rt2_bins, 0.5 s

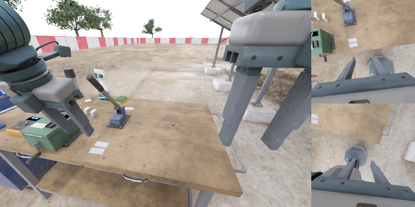R 310 -107 987, -1 0 -100, 8 -100 0, 60. L 355 291 898, 26 0 -97, 0 -100 0, 60. Head 11 29. Camera 143 18 1132, 86 17 -49, 19 -98 0

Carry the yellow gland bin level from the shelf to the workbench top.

0 127 128 89 128 128 128 135 128 127 89 128 128 128 136 128 128
